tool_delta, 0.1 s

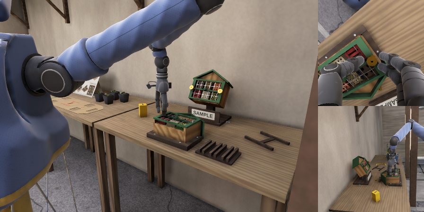R 15 347 1091, 0 100 0, -21 0 98, 35, tips 0 -29 177, 15 29 178, -15 29 178. Base. Camera 480, 0 28 96, 100 1 0

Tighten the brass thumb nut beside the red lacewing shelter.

R499500500500500492499t500501500i500498500m500499500 B500500500
